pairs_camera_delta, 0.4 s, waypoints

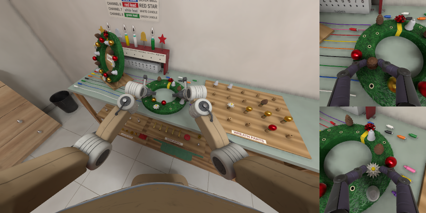R 129 -77 691, -11 -8 99, 99 -13 10, 29, tips 0 -22 146, 0 24 146. L -72 -90 696, 15 -8 99, 98 16 -13, 22, tips 0 18 145, 0 -20 146. Base. Head 0 50. Camera 541, 0 -64 -77

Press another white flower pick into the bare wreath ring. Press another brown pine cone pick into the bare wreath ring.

R: position x=-1 y=+14 z=+14 grip=-16 thumb thumb_x=+0 thumb_y=+17 thumb_z=-6 index index_x=+0 index_y=-27 index_z=-11 | L: position x=+1 y=+12 z=+14 rotation rx=+0.1 ry=+0.5 rz=+0.2 grip=-15 thumb thumb_x=+0 thumb_y=-30 thumb_z=-16 index index_x=+0 index_y=+46 index_z=-29 | base forward=+0 left=+0 turn_left=+0.0 | head pan=+0.5 tilt=-0.2
